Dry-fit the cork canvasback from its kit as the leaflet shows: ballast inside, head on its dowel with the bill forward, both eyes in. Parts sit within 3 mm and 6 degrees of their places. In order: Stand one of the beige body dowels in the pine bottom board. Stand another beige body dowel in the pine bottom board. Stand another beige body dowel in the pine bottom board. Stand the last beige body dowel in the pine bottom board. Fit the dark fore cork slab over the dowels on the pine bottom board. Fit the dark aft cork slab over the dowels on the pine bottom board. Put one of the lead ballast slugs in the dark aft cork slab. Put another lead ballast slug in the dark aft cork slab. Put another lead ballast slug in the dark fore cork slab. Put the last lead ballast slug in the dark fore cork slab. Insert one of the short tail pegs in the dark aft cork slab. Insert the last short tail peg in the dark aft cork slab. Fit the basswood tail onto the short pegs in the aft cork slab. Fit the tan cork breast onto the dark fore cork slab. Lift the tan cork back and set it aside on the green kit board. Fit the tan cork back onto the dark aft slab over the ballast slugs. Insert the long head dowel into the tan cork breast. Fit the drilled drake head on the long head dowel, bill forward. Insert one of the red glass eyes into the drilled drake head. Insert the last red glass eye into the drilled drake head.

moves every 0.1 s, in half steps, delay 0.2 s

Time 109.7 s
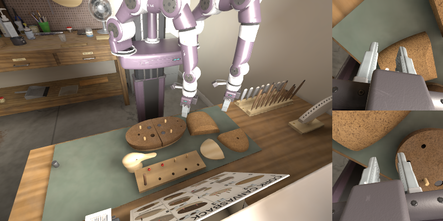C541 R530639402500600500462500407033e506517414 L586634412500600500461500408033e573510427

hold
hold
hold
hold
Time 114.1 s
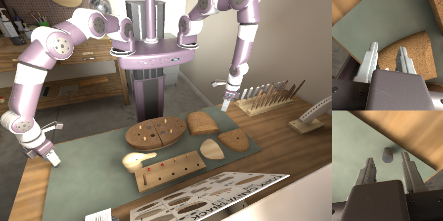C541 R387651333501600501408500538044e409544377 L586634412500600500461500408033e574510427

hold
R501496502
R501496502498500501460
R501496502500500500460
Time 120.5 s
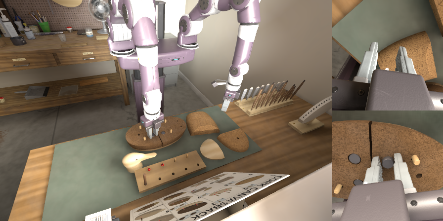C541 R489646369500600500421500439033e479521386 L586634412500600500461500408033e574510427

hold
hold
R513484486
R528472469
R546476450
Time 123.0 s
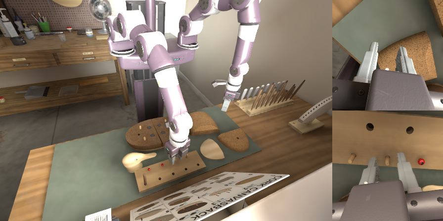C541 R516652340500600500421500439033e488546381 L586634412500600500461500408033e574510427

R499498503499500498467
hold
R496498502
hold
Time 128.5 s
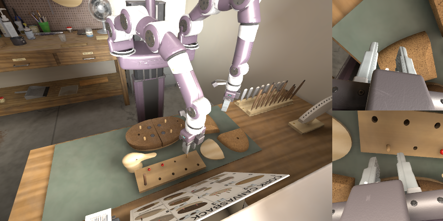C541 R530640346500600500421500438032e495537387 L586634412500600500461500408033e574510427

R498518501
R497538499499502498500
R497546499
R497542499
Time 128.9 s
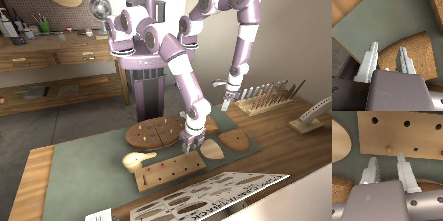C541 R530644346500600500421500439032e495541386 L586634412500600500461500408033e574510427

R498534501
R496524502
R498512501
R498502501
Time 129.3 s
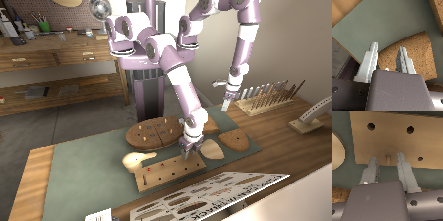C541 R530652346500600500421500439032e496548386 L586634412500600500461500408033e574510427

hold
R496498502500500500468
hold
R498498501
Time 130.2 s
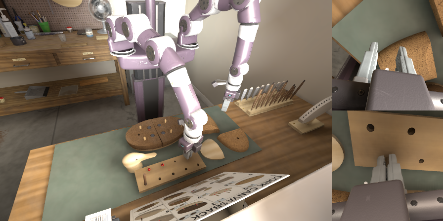C541 R530652346500600500421500439007e496549386 L586634412500600500461500408033e574510427

R493454533500496500500
R486460562501492502500
R481462583501488502500
R482464592503486501500
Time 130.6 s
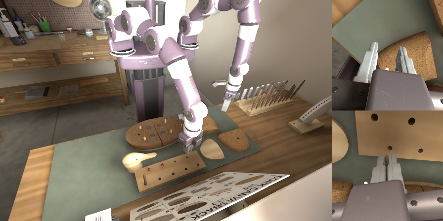C541 R529645352501600499423500437007e496536389 L586634412500600500461500408033e574510427

R481466595503484501500
R479470596503484501500
R479472596503486501500
R479476596501486502500
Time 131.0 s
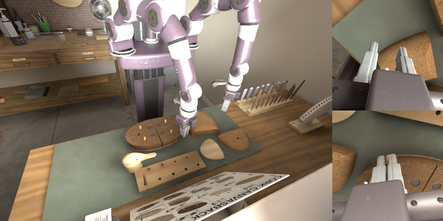C541 R525638372501600499430500428007e497521398 L586634412500600500461500408033e574510427

R481484595501486502500
R482494585503488501500
R487508560503492501500
R492522532
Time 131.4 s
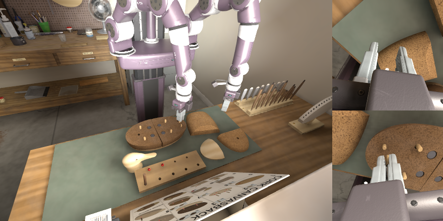C541 R521634391500600499437500422007e498513408 L586634412500600500461500408033e574510427

R496518514
hold
hold
hold
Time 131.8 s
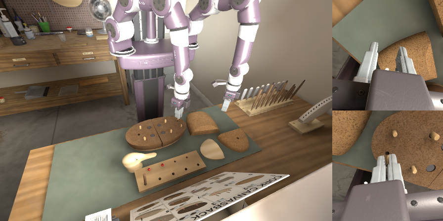C541 R521638395500600500438500421007e500515409 L586634412500600500461500408033e574510427

hold
hold
R498508501
R497518504
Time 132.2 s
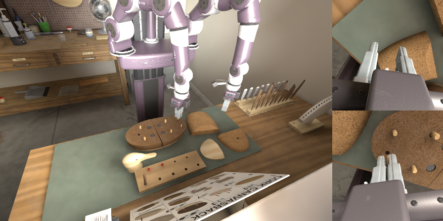C541 R521637395500600500438500421007e500515409 L586634412500600500461500408033e574510427

R497518504
R499514503
R498514501
R496516502
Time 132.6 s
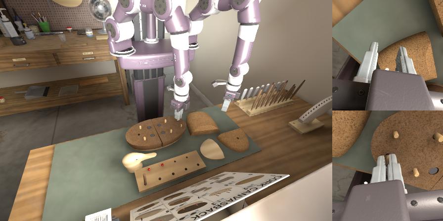C541 R521641396500600500438500421007e501518409 L586634412500600500461500408033e574510427

R496518502
R498518501
R498510501
R498502501
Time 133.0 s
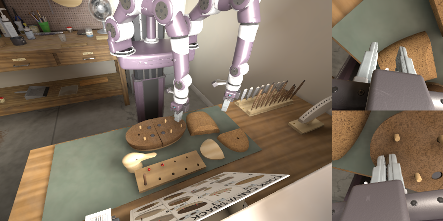C541 R521645396500600500438500421007e502522408 L586634412500600500461500408033e574510427

hold
hold
R498500501500498500514
hold
hold
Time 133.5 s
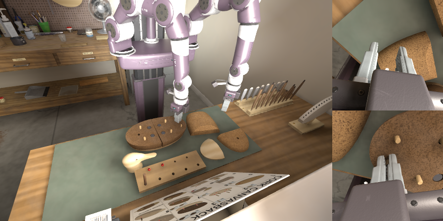C541 R521646396500600500439500421007e502522408 L586634412500600500461500408033e574510427

hold
hold
hold
R496474502 L498484501
R496452502 L498472501
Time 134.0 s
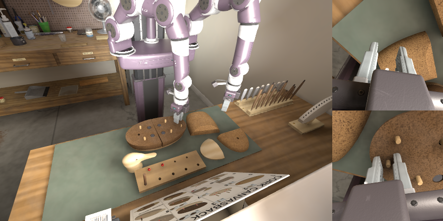C541 R521646396500600500439500421021e502522408 L586634412500600500461500408033e574510427

R498462501 L496476502
hold
hold
hold
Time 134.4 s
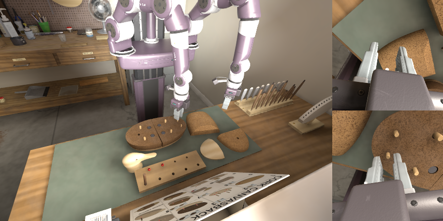C541 R521639396500600500439500421021e500516409 L586630412500600500461500408033e573507428

hold
hold
L495496503
hold
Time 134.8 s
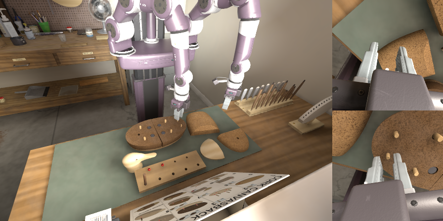C541 R521640396500600500439500421021e500517409 L586630412500600500461500408033e573507428

hold
hold
B500504501
B499516503
B499531505
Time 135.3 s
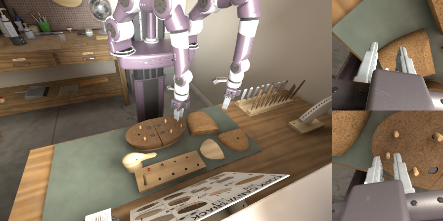C541 R521640396500600500439500421021e501517409 L586630412500600500461500408033e573506429

B499540506
B498540506
B498530504
B499515502
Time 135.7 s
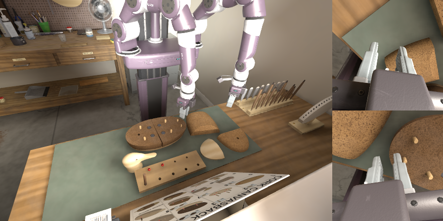C541 R534640402500600500440500420021e515517416 L599630419500600500462500407033e587507436

hold
R483498493501502497500
R495498498
hold
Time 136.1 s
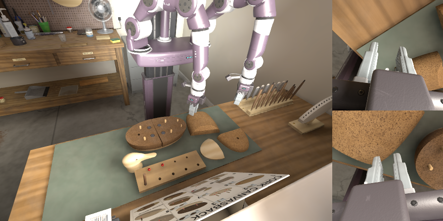C541 R539640405500600500441500419021e518516417 L604630422500600500463500407033e590506438

hold
hold
hold
hold
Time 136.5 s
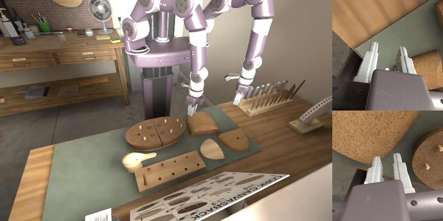C541 R540639405500600500440500420021e519516417 L605630422500600500463500407033e591507438

hold
hold
R465496490 L480504476500508500540
R429492477 L461508449500518500540
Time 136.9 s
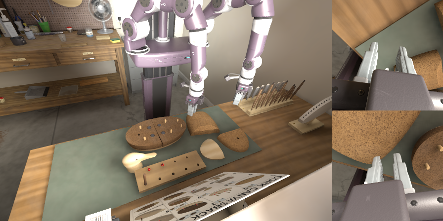C541 R539639404500600500440500420021e519516417 L604630422500600500463500407033e591506438

R400490468 L445512428500524500540
R391492466 L439514421500526500532
R388492465 L439514417500528500500
R392490465 L442514418498528501500
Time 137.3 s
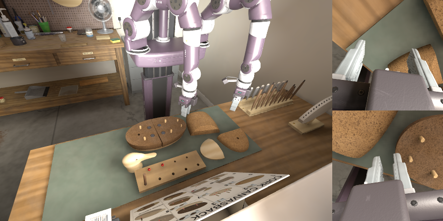C541 R527638400500600500440500420021e512514412 L598632413500600500453500412073e585509432

R392488468 L441514421498528501500
R392490468e416490466 L441514421498528501500e474520478
R392490468e411494475 L440514419498528501500e478518480
R398490467e415494478 L439516417499528498500e453546464
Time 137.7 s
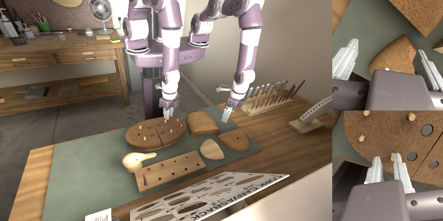C541 R502636391500600500440500420021e492510401 L584636393500600501434501425094e572517421

R415492473e432494480 L439516417499526498500e453552468
R435494481 L440516419498528501500
R466496491 L444514421498526501500
L448514426498524501500
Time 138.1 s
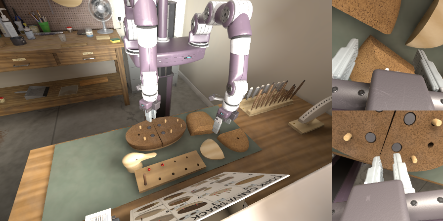C541 R482635385501600500440501420021e477509398 L572639375501600501421501439094e562528415

R498498501 L457510441498520501500
L468508458498516501500
L483504477
L493500492498504501500
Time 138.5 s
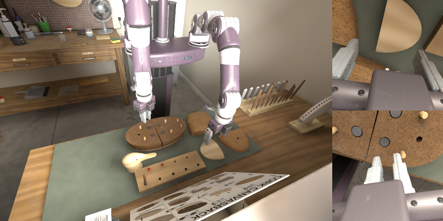C541 R479635384500600500440500420021e476508397 L562642361500600501412501453094e556539411

hold
L502498504
hold
hold
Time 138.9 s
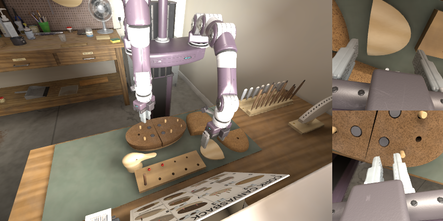C541 R479635384500600500440500420021e476508397 L560643358500600501410500456094e555541411

R502498504 L502498504
R504498503 L504498503
hold
L502498504
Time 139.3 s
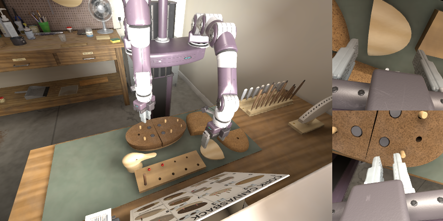C541 R480635384500600500440500420021e476508397 L561643358500600500410500456094e556541411

hold
hold
L496522497498502501500
L492546493497506499500
L494556497
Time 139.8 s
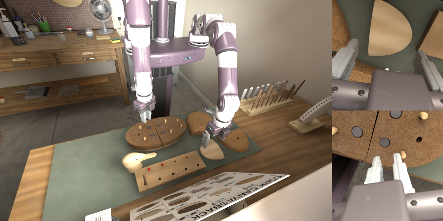C541 R480635384500600500440500420021e476508397 L561643358500600500410500456094e556542411

L497548499
L498542501
L499536503
L502526504
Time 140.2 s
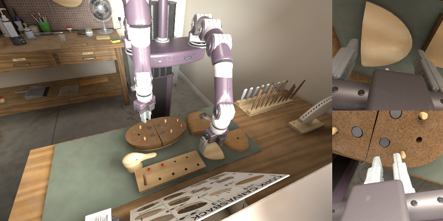C541 R480635384500600500440500420021e476508397 L560654357500600500409500458094e555554411

L501514502
hold
L499502503500500500460
L499502503500500500460
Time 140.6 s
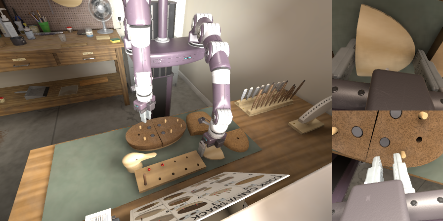C541 R480634384500600500440500420021e476508397 L560659357500600500409500458093e555558412

L502502504500500500460
L502502504500500500490
L502502504500500500490
L500502504500500500490
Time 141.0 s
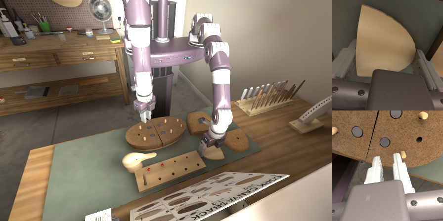C541 R480635384500600500440500420021e476509397 L560659357500600499409499458089e555559412

hold
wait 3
R478498494 L500482504
R457498484 L500462504
R455498484 L496452505500506500500
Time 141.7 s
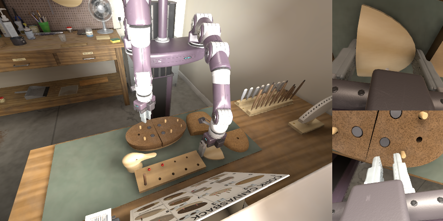C541 R478635383500600500440500420021e475509397 L560658357500600499409499458089e555557411

R462498489 L490458510502514499500
R479498495 L487470514502526499500
R493498499 L485480515500534500500
L484486516500538500500
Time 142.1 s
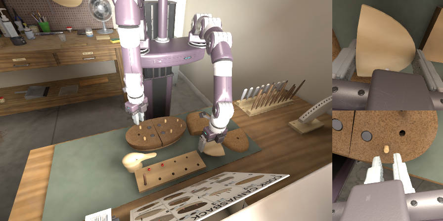C541 R471635380500600500440500420021e469509396 L558651358500600500406500465089e554549411

L482488517500540500500
L483488518500540500500
L482488517501538502500
L483488518503538501500
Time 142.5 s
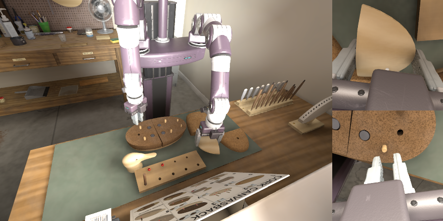C541 R470635380500600500440500420021e468509396 L554648362500600499400500497089e551541411

L483488518500540500500
L482488517500540500500
L482488517500538500500
L483488518500538500500
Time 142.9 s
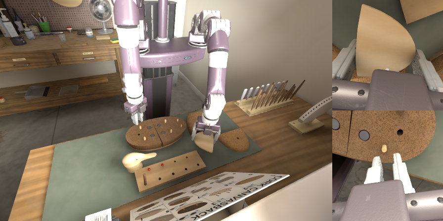C541 R470635380500600500440500420021e469509396 L550646365500600499403500526089e549537412

L483488518501538502500
L484488516501538502500
L484488516500538500500
L482488517500538500500
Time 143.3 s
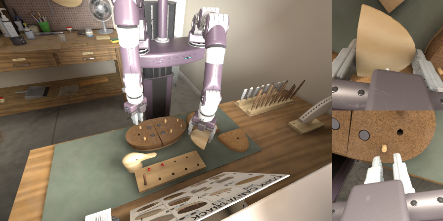C541 R470635380500600500440500420021e469509396 L546644368499600500415500552089e547533413

L483488518502538499500
L483488518500540500500
L482490517500540500500
L483490518501538502500
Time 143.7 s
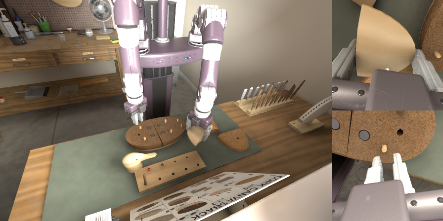C541 R470635380500600500440500420021e469509396 L542641371500600500434500575089e544529414

L483490518501538502500
L483490518500538500500
L482490517500538500500
L483492518502538499500
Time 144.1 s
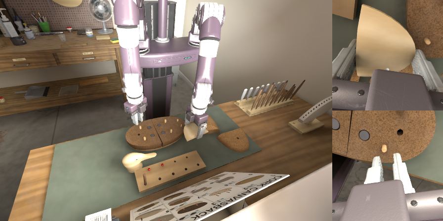C541 R470635380500600500440500420021e469509396 L538640374499600500458500591089e542526415

L484492516500538500500
L484492516501540502500
L483494518501540502500
L482494517500538500500
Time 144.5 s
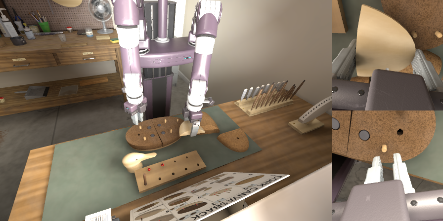C541 R470635380500600500440500420021e469509396 L534639377500600501486499599089e539524416

L484494516500538500500
L484494518500538500500
L483494518500538500500
L482494517500540500500
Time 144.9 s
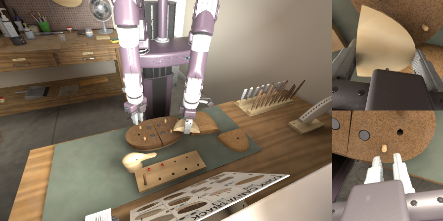C541 R470635380500600500440500420021e469509396 L530638380500600501515499599089e536522418

L484496516501538502500
L482496517501538502500
L483496518500538500500
L484494518500538500500
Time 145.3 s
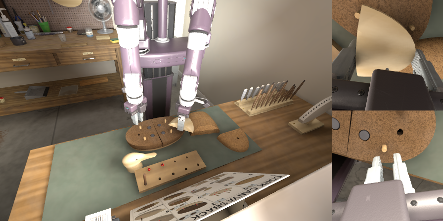C541 R470635380500600500440500420021e469509396 L526637384500600501543499590089e533521419

L483494518500540500500
L482496517500540500500
L484496516500538500500
L484496516501538502500
